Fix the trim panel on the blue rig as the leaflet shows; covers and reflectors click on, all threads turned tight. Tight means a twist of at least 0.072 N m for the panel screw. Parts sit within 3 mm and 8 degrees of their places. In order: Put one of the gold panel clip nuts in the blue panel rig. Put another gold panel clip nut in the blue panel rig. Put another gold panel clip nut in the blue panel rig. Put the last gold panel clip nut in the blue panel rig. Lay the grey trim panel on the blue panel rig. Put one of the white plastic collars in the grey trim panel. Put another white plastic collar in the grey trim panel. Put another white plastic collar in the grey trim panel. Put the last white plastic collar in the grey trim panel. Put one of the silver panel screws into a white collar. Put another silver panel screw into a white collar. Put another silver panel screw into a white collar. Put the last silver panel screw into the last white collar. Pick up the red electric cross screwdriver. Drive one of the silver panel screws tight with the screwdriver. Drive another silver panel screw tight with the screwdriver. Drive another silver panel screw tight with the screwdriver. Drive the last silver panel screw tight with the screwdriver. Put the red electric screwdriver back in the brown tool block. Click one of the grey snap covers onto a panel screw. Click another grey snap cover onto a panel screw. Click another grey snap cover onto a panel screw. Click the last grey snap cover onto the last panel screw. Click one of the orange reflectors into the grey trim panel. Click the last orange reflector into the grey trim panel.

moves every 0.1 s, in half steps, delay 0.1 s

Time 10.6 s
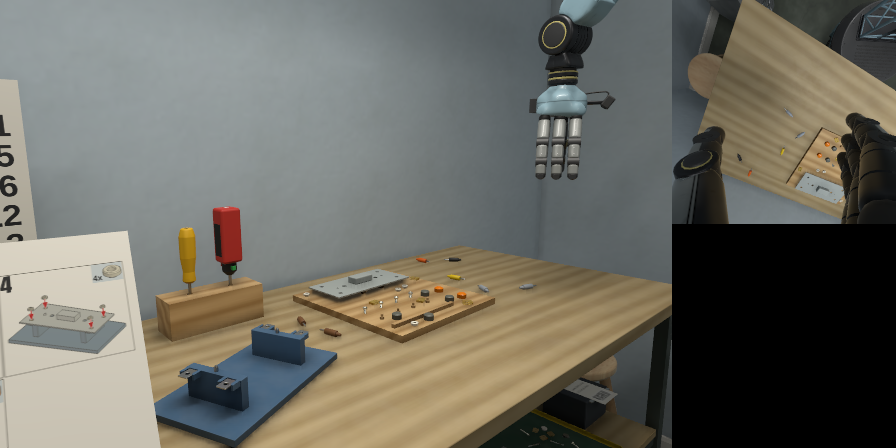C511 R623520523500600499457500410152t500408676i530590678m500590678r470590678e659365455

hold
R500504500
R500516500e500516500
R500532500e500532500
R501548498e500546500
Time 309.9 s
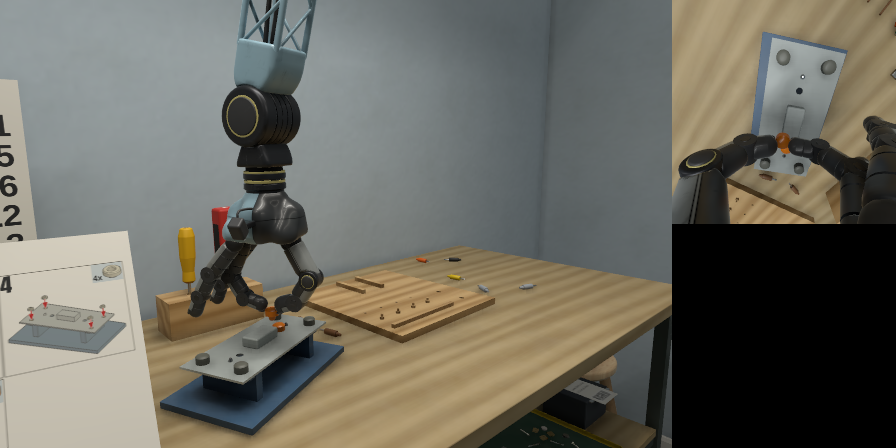C511 R473564419501600500405501530012t500480658i530608669m500515660r470608669e509386402

R458518453499496502500e474522461
R479526474e484526483
R493524492499498502500e490522497
Re496512503
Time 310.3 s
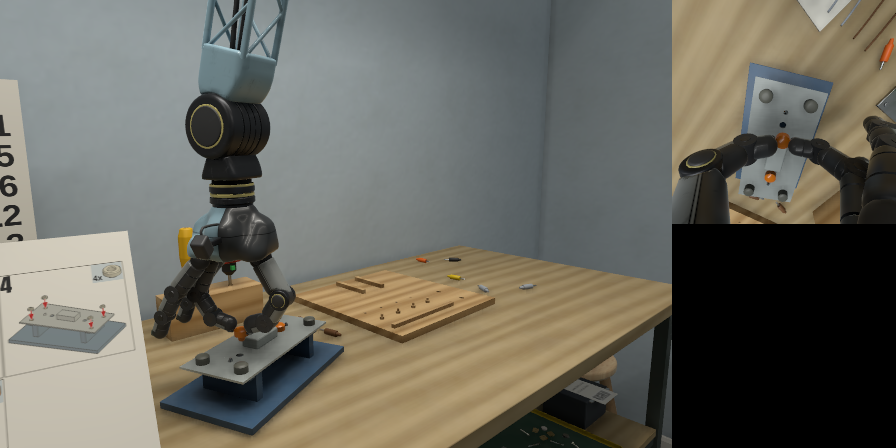C511 R466568411501600500404501527012t500480658i530608669m500515660r470608669e503390392

hold
R501498498500500500500
hold
R500500500
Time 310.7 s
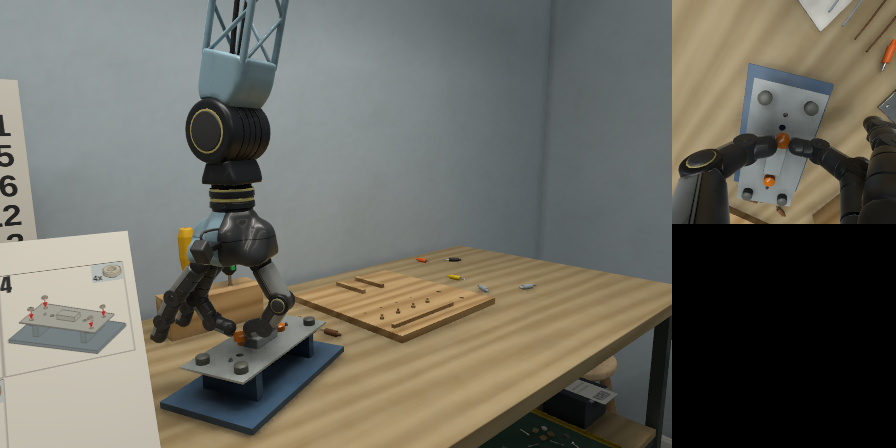C511 R465569410500600500404500527012t500480658i530608669m500515660r470608669e502391392

hold
hold
R501504498501500498500
R501508494
R500510491
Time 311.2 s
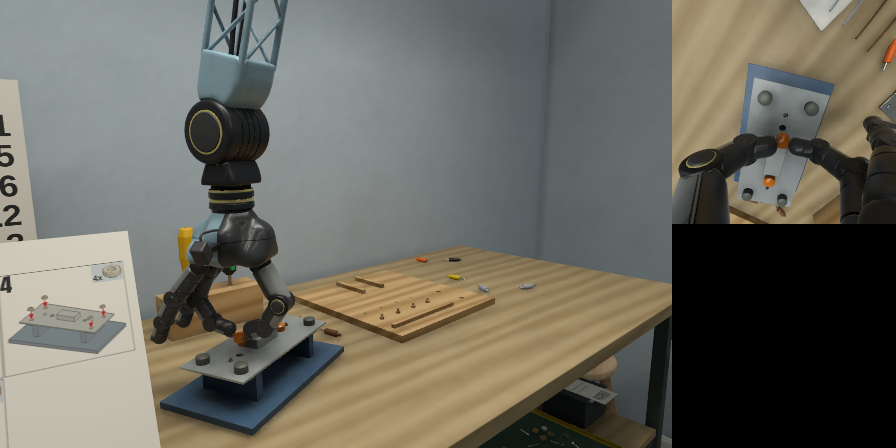C511 R466569410501600500404501527012t500480658i530608669m500515660r470608669e502392392

R499510493501500498500
R500510496
R499510497
R500510500
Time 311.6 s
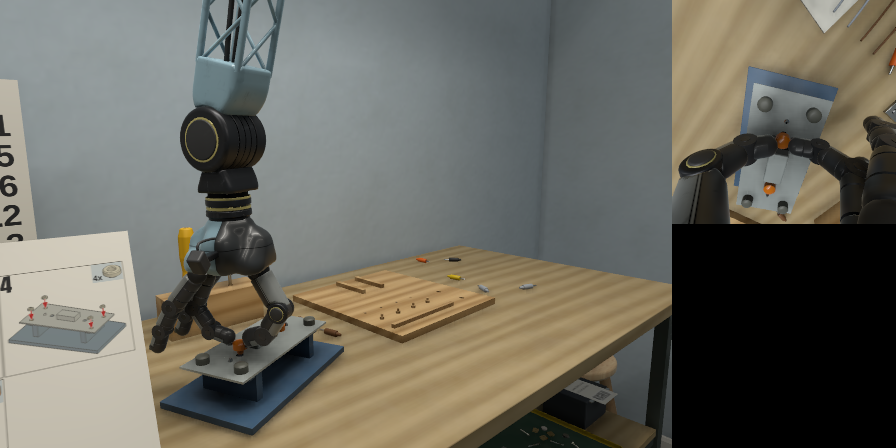C511 R465572409502600500404502527012t500480658i530608669m500515660r470608669e500394390

R502510501
R500508500
R500506500
R500504500
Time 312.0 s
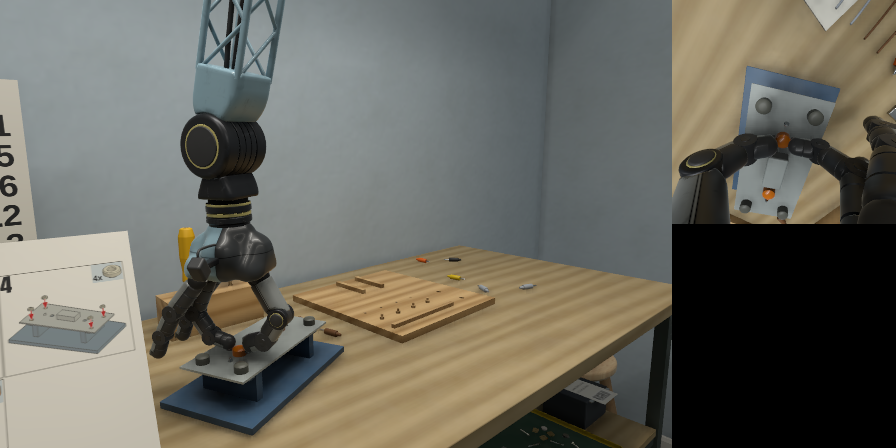C511 R465574409502600500404502527012t500480658i530608669m500515660r470608669e500396390

hold
hold
R502508501
R502514501499500502500
R503518499
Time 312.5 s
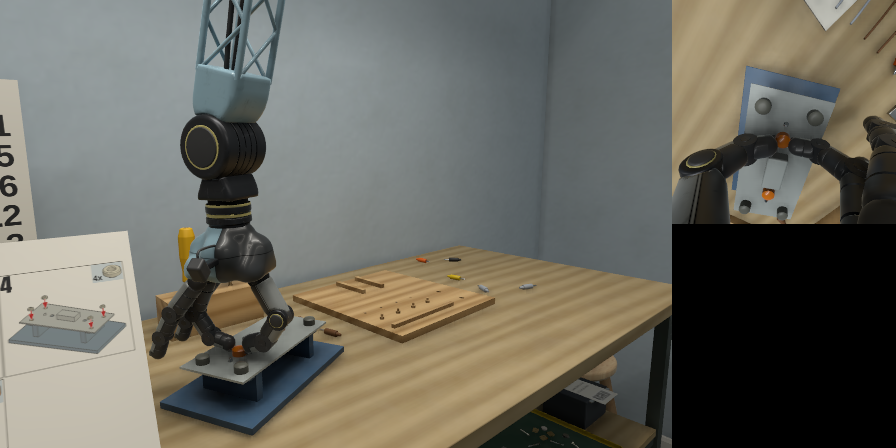C511 R465574409502600500404502527012t500480658i530608669m500515660r470608669e500396390

R503520499
R501520498
R500520500
hold
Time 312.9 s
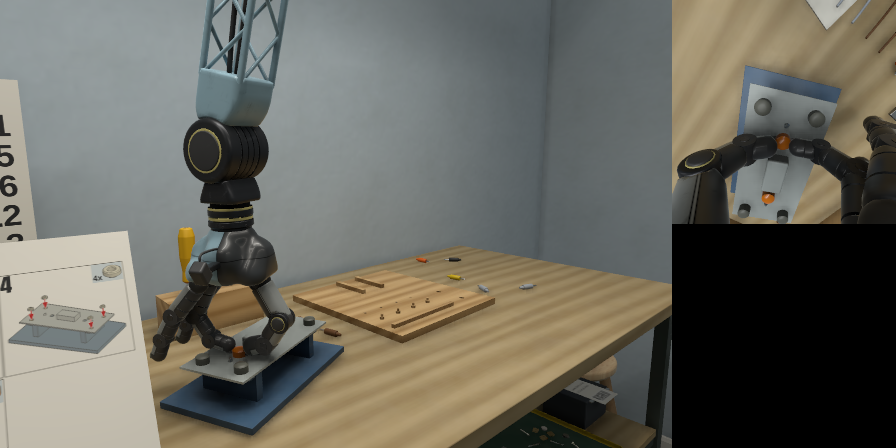C511 R465575409501600500404501527013t500480657i530608669m500516659r470608669e500397391

hold
R501512498
R501506498
R501502498
R501498498
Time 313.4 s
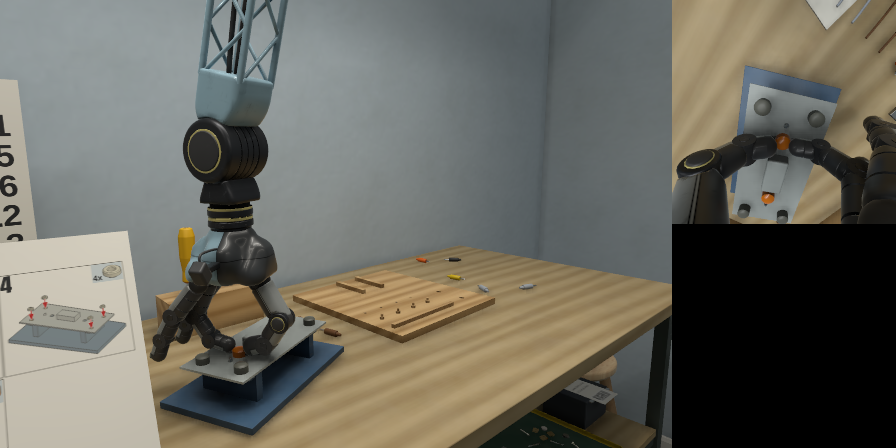C511 R465575409501600500404501527013t500480657i530608669m500516659r470608669e500397391

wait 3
Rt500502499m500498499
Rt500500499m500499500
Rt500499500m500501500
hold
Rt500498500m500502500
Rt500498500m500502500
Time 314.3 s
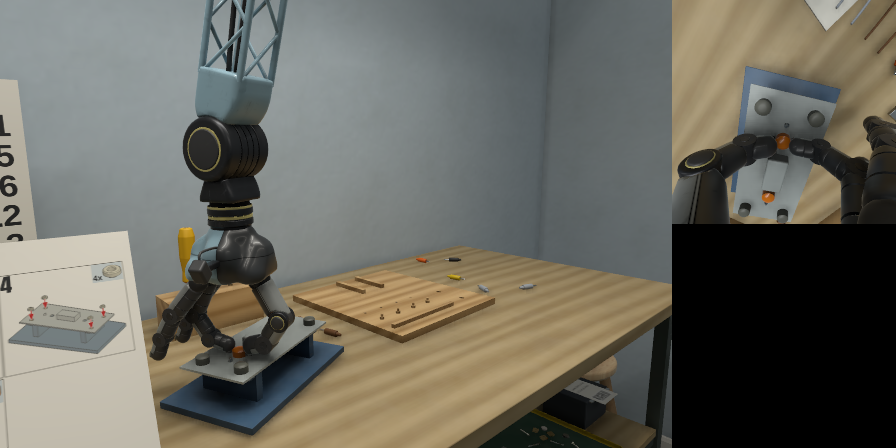C511 R465574409501600500404501527014t500479658i530608669m500517660r470608669e500396391

Rt500495500i500501499m500506500r500501499
Rt500493500i500509494m500509500r500508494
Rt500495500i500511493m500507500r500512492
Ri500512491r500510493
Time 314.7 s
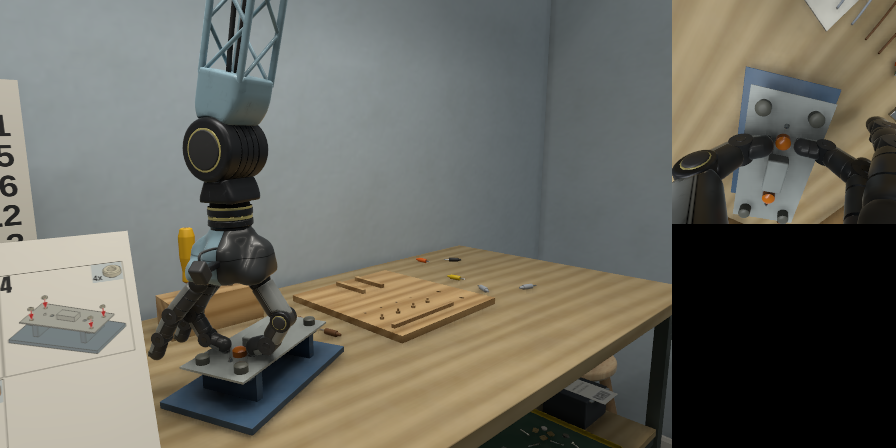C511 R465575409501600500404501527026t500474658i530613666m500524660r470613666e500396391

Ri500508494r500508494
Ri500506495r500505496
R502488501
R503470499r500501499
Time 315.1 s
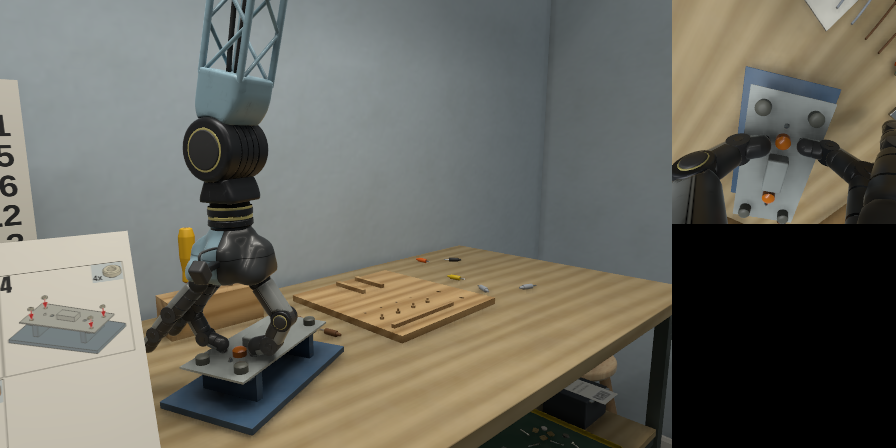C511 R465574409501600500404501527030t500472658i530624658m500526660r470624658e500396391

R511448496
R521428488
R533416482r500502498
R539412479
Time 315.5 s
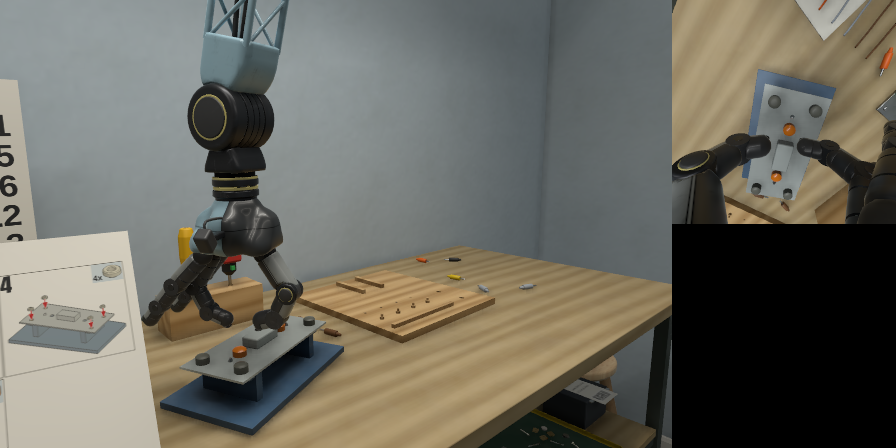C511 R468563407501600500404500527030t500472658i530624657m500526660r470622659e503387390

R540418481
R535430483r500503497
R528446487
R521460488
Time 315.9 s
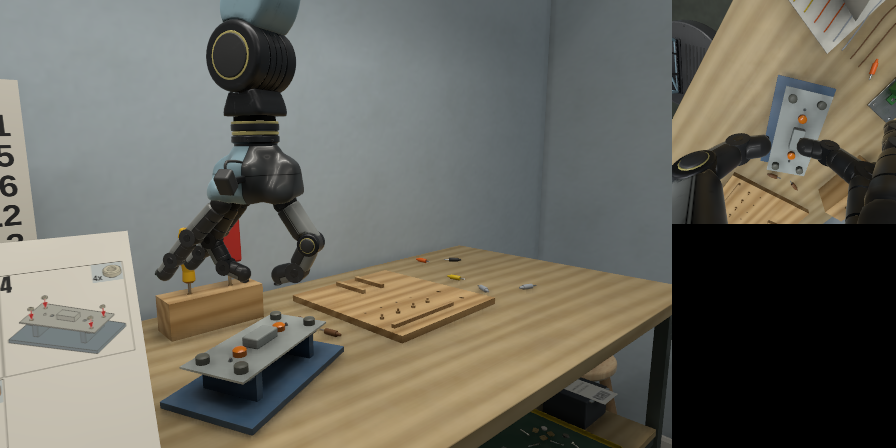C511 R476546403500600500404500527030t500472658i530624657m500526660r470623659e510370386

R515474492
R506486496
hold
hold
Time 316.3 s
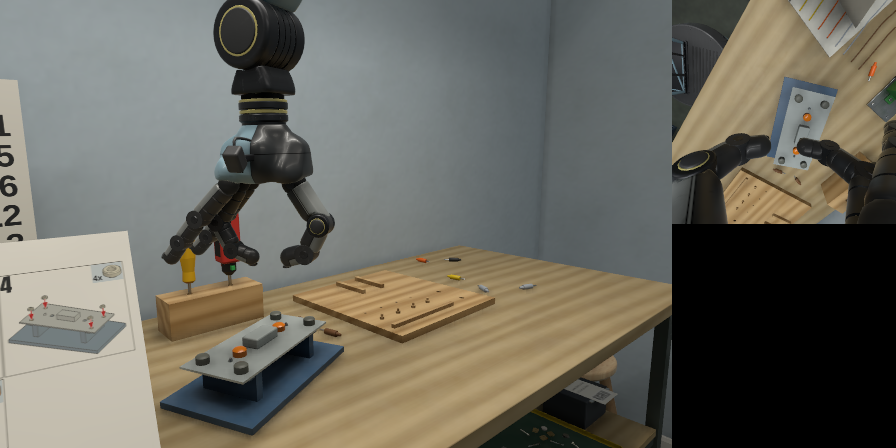C511 R479542402501600500404501527030t500472658i530624657m500526660r470622659e513364384

hold
hold
hold
hold
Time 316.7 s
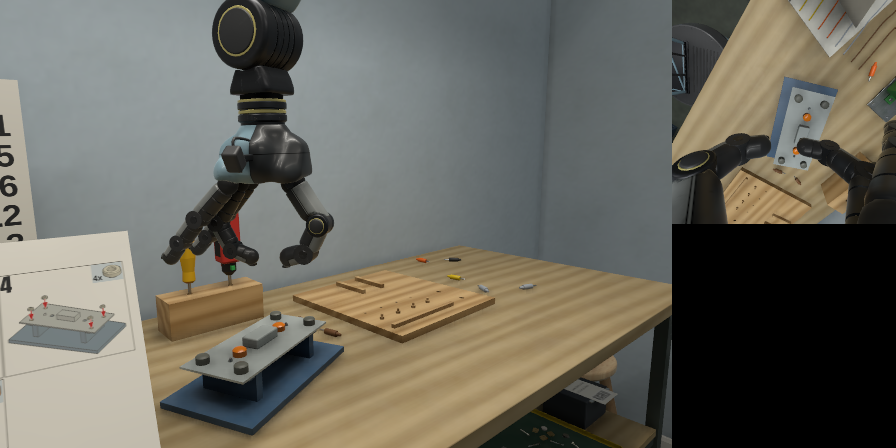C511 R479542402501600500404501527030t500472658i530624657m500526660r470622659e513364384

hold
hold
hold
hold
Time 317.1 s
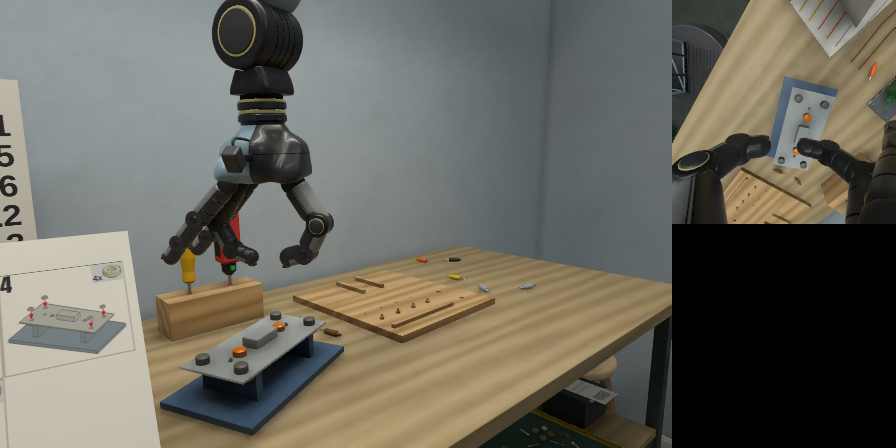C511 R478542402501600500404501527030t500472658i530624657m500526660r470622659e513364384

done
